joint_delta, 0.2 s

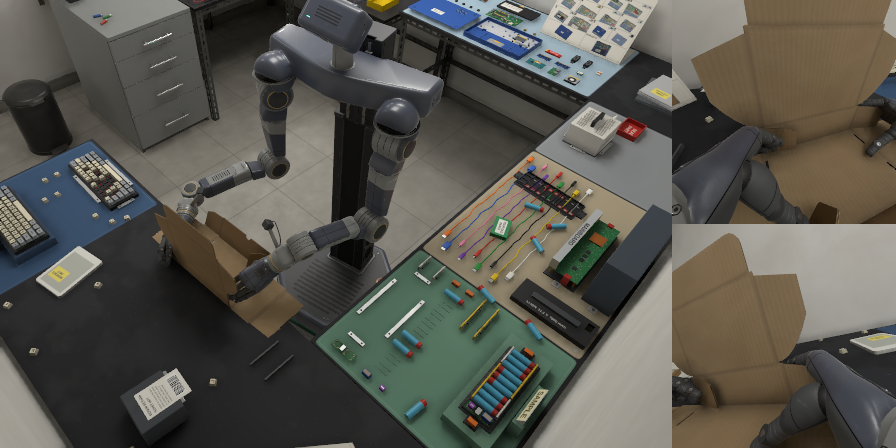R joints 42 7 -17 78 88 -53 -37, 551 -217 810, 44 78 -44, 88 -28 39, 96, tips 24 -15 122, 21 108 123, 4 105 125, -12 106 122, -28 104 102. L joints -7 18 -7 91 29 -64 14, 525 -15 822, -4 -57 -82, -98 16 -6, 96, tips 14 12 123, 20 -102 125, 3 -103 126, -13 -106 122, -28 -103 103. Torso joints 530. Base. Camera 1137 667 2075, -57 -34 -75, -54 84 3

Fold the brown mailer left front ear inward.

R497496499486515498476500t488491495i500502498m500500500r500500500l500500500 L478460491534458546536500t502501500i502496498m501497500r500500500l500498500 B500500500
